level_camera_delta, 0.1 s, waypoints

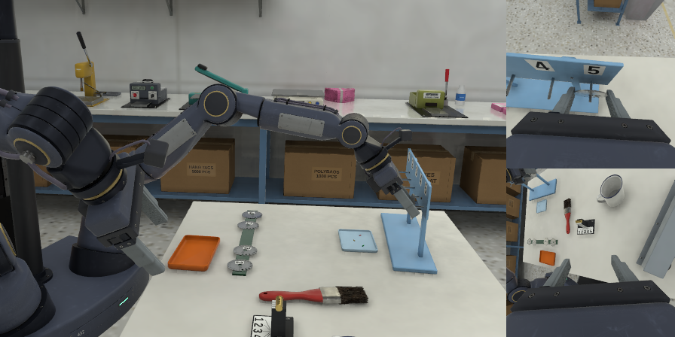R -129 299 670, 41 80 45, 9 45 -89, 78. L 370 415 1142, 63 77 -10, -15 0 -99, 59. Base. Camera 566, 0 28 96, 100 -2 0

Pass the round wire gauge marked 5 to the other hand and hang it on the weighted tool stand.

R501500500 L507501499500500499487 B500500500
